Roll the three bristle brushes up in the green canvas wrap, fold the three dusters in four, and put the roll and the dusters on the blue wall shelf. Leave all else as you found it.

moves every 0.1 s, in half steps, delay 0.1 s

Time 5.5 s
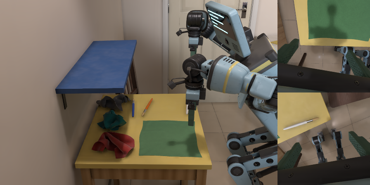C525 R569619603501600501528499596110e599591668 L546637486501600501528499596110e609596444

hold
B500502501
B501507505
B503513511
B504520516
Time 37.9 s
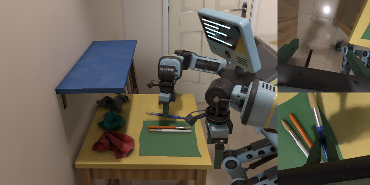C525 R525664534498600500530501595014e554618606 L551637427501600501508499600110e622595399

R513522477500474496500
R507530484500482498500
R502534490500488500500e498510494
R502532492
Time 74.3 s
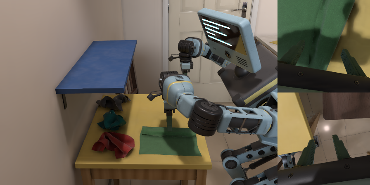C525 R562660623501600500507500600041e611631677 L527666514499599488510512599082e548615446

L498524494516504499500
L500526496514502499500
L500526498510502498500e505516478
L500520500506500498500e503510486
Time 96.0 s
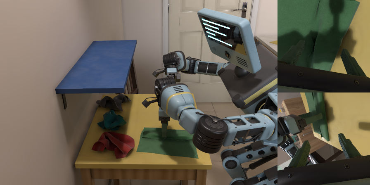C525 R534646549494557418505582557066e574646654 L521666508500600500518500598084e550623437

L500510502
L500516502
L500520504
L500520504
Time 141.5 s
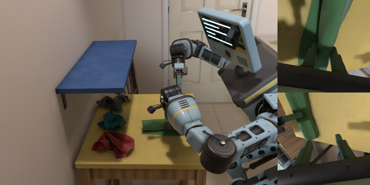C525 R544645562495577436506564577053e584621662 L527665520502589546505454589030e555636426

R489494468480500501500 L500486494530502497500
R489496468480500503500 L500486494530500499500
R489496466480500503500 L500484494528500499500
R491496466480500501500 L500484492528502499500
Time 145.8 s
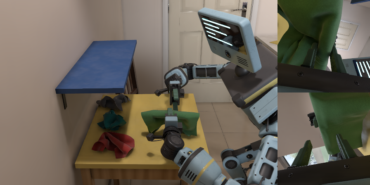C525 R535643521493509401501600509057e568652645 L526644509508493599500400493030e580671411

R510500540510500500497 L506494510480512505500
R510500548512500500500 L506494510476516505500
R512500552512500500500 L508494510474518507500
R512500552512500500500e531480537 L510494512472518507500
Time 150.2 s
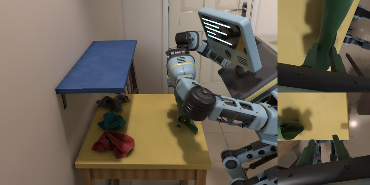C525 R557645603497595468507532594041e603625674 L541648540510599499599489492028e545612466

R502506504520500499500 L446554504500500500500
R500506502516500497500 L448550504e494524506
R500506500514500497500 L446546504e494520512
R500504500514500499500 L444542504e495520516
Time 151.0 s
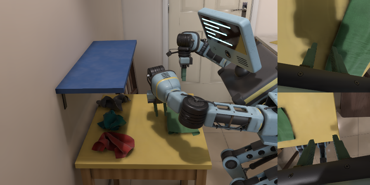C525 R557648604499600491507509599041e595622669 L517668542509600499599491492031e543623472

R500506500512500500500 L442520504500500510500
R500506500510500500500 L448512504500500512500
R500508500506500498500 L460506504500500510500
R500504500504500498500 L472504501500500506500
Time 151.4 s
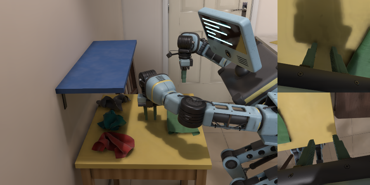C525 R557649604499600499507501600041e593620667 L505672542502600499600498492031e543624477

R500502500 L486502501
L496500500502500502500
hold
hold
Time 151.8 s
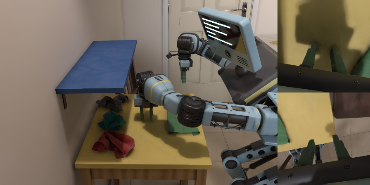C525 R557650604500600500507500600041e592620667 L502672543500600500600500492031e543624477

R499502486 L508486494500494500500
R499504472500500500497 L516468487500488500503
R498504456 L523452479500480500500e505470470
R496506450 L531450473500474500504e505464466
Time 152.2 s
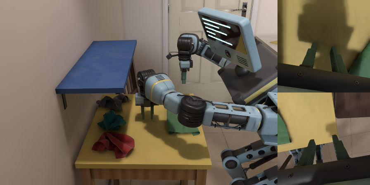C525 R557650601500600500507500600038e590620666 L504669541500600500600500497031e543623475

R496508452 L535458467500470500500
R496508458 L539472464500468500500
R497506466 L541482462500466500500
R497506470 L541484462500466500500
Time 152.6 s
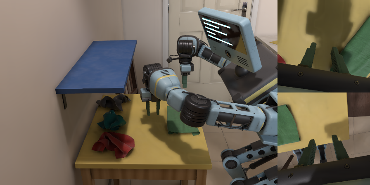C525 R556652591500600501507499600038e582618660 L511660535500600500598500518035e544617466

R499506472e485490485 L539486462500466498500
R499506474 L539488462500466498500
R499506476 L539490464500464500500
R499508480 L539492466502466500500
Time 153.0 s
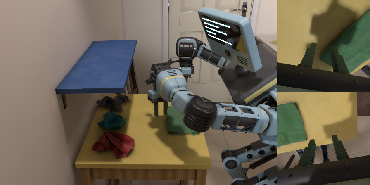C525 R556653585500600501507499600038e578616656 L520657526500600500591500542035e546615455

R497506482 L539492468502466498500e514490459
R497504482498500500497 L537494471500466498500e515486465
R499504480498500500497 L537498473500466500500
R499506480 L537500476500466500500
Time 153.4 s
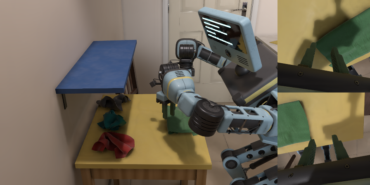C525 R555654581500600500507500600037e576616653 L528655519500600500577500564035e549613446

R499504480 L535498479500466500500
R499506482 L535500481500464500500
R497506484 L533502483500464498500
R497504484 L533502485500466498500
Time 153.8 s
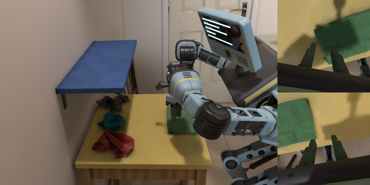C525 R555655577500600500507500600035e573617650 L535655515499600500558501582035e552612440

R499504482 L533502485500466500500e513490479
R499504484 L533502485502466500500e515486481
R499504484 L531504487502466500500
R499504486 L530504489500468500500
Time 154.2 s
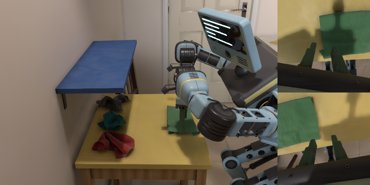C525 R555656573500600500507500600035e570617646 L544656511500600500532500595035e555610434

R500504488 L528506491500470500500
R498502490 L524506495500474500500
R500502492 L516504497500482498500
R500502496 L510502498500488498500
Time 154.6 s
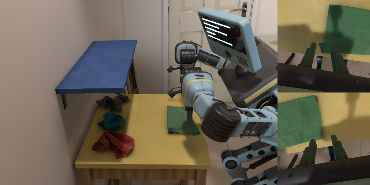C525 R554657570500600500507500600035e569617644 L549657509500600500511500599035e556609433

L506502498
hold
hold
hold
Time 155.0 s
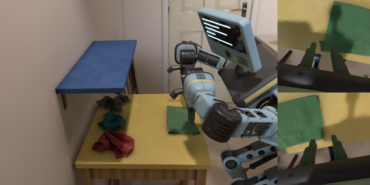C525 R554657570500600500507500600035e569617644 L550657509500600500508500600035e556609432

R502512498500500500503 L504510502500500500503
R506524494500500500504 L512524502500500500504
R510538490e496508496 L520538503
R512544488 L524546503500500500505
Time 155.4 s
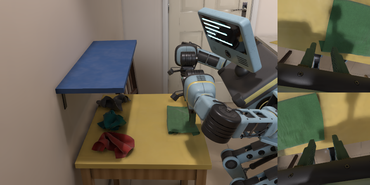C525 R556662569500600500507500600039e568618644 L552662509500600500508500600035e556611432

R510538490 L520538503
R506528494 L514526501
R502512498 L508512500
hold
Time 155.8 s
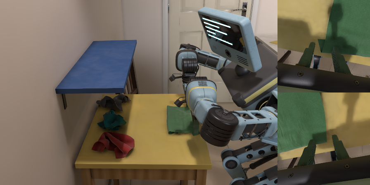C525 R557668567500600500507500600039e567621643 L556668510500600500508500600040e555613432

R500500500
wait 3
R500502500 L498502500
R500506500 L498508500
R500510500 L500510500
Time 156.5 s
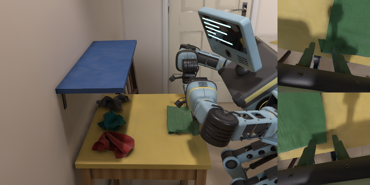C525 R557669567500600500507500600039e567621643 L556669509500600500508500600040e555614432

R500512500 L500510500
R500512500 L500510500
R500510500500502500500 L500512500
R500510500 L500512500
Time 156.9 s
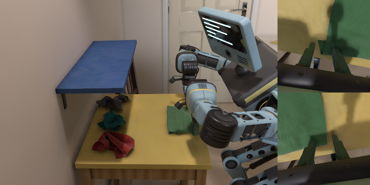C525 R557671567500600500507500600039e567622643 L556671509500600500508500600040e555615432

R500510500 L500512500
R500508500 L500508500
hold
hold
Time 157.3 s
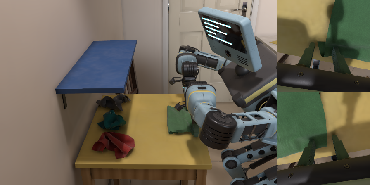C525 R557673567500600500508500600039e567624644 L556673509500600500508500600040e554616432

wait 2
R500504500 L500504502502500502500
R500508498496500500500 L500508502506500500500
R500508498 L500508500
R500508500 L500508500502500500500
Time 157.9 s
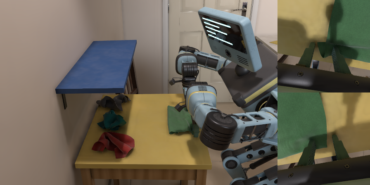C525 R557674567500600498508502600039e567625644 L556673510500600502508498600040e555617431

hold
R500506500500500500496 L500508500500500500495
R500506498 L500506502
R500506496500500500495 L500506504500500500493
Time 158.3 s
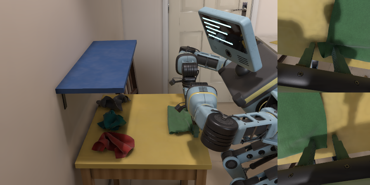C525 R557674567500600498508502600035e567625644 L556673510500600503508497600036e555617431

R500506494 L500506504500500500493
R500504494500500500495 L500506504
R498504494 L500504506498500498496
R498506494500500500493 L500506506498500498493
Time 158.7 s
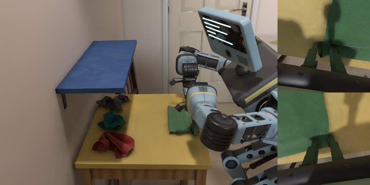C525 R557674566500600498508502600025e566625643 L556673511500600503508497600024e554617432

R500506494 L500506506500500500495
R500506494500500500497 L500506506500500500493
R500504494 L500506506
R498504494502500500494 L500506504498500500496
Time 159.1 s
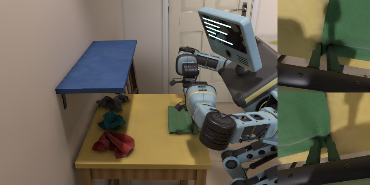C525 R557674565499600497508503600015e566625643 L556673512500600503508497600014e553617433

R498506494 L500506504
R498506496 L500506506500500500497
R500506494500500500497 L500504506
R500504494 L500506506500500498497
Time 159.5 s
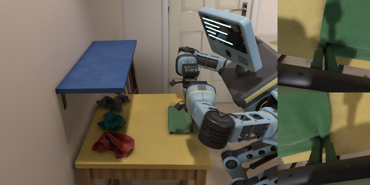C525 R557673564499600498508502600004e565624641 L556673513499600503508497600006e553616434

R498506494500500500497 L500506506
R498506494 L500504506
hold
R500504496500500500504 L498506504500500500497
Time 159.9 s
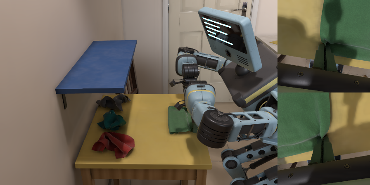C525 R557673563499600498508502600002e564624640 L556673514500600503508497600002e552617435

hold
hold
L500506500500500500504
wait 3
R498496500 L498498500
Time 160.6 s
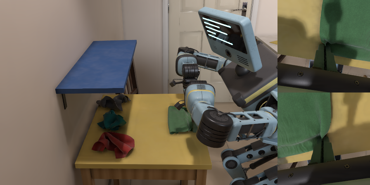C525 R557673562499600498508502600002e564624640 L556673514500600503508497600002e552616436

R496488500 L498490500498498500500
R494476500502500500500 L494476500
R492466500 L492468500498500500500
R488462502502498500500 L488462498496500500500
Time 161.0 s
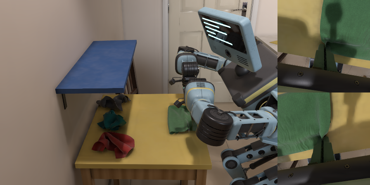C525 R556669563500600499508501600002e564622639 L555669514500600502507498600002e553614436

R486460503502498498500 L484460501
R482462503 L480460503498500500500
R478462501 L476462501
R474464501 L472464501
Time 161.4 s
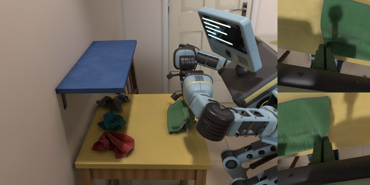C525 R552662563501600500507500600002e564619638 L551661515500600500507500600002e553611437

R474466501 L470466501
R470472503 L468468503
R468476503 L464472501
R468478503 L462476502
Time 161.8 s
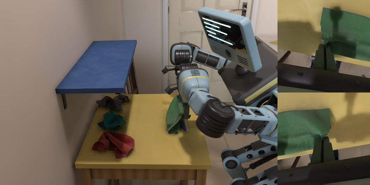C525 R546655563501600500507500600002e564616637 L545654515500600500507500600002e553609438

R466480501 L462478504
R462482502 L460480504
R460486504e498488490 L458482502e498492512
R464488503 L462486502e498492512
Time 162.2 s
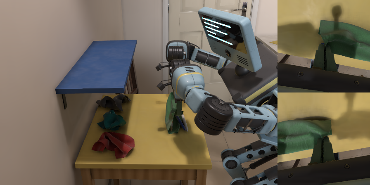C525 R537650564501600500507500600002e563614634 L535649516500600500507500600002e552608441

R470492503 L468490503e496498512
R476496501 L474494503e496500510
R482498501 L482498501e498498506
L492498500
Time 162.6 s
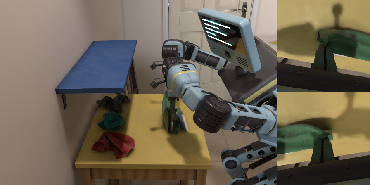C525 R532649564500600500507500600002e562614632 L529648516500600500507500600002e552607443

hold
hold
hold
hold
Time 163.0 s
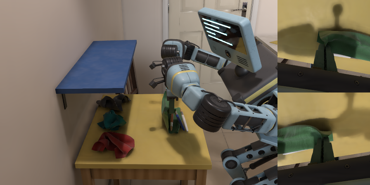C525 R532649564500600500507500600002e562613632 L529647516500600500507500600002e552607443

R500494500500500502500 L498496500
R498490500500500504500 L498490500500500504500
R498482500500500506500 L496484500500500506500
R498476500500500508500 L496480500500500508500
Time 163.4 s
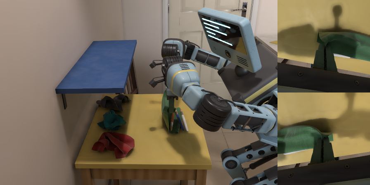C525 R532647564498600500507500600002e563612632 L529646516497600500507500600002e552606443

R496472500500500508500 L494476500500500508500
R496472502502500508500 L496474500500500508500
R496470500502500510500 L494472500500500510500
R496468500500500512500 L494472500500500510500
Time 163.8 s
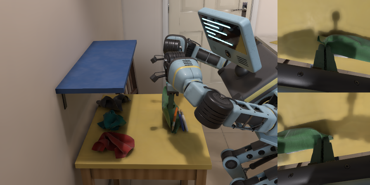C525 R531641565491600501507500600002e564609632 L527640516491600501507500600002e553603444

R496468500500500510500 L494472500500500510500
R494470500500502510500 L494470500500500512500
R494470500500500512500 L494470500500500512500
R494470500500500512500 L494470500500500512500
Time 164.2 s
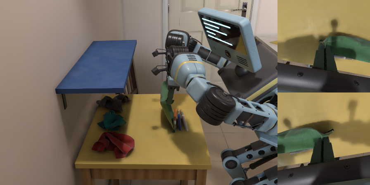C525 R530634565483599501507500600002e565605632 L526634516483599501507500600002e555600444

R494468500500500512500 L492470500500500512500
R494468500500500512500 L492468500500500512500e512480500
R494470500503500514500 L494468500500500512500e514478497
R494470500503500514500 L496468502501500514500
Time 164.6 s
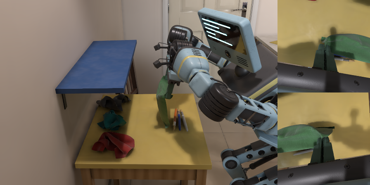C525 R528627565474596502507500600002e567602631 L525627516474597501507500600002e557596444

R496468500500500512500 L496468500503500514500
R496468502500500512500 L496468500502500512500
R496468502500500512500 L496468500500500512500
R498470500500500512500 L498468500500500512500
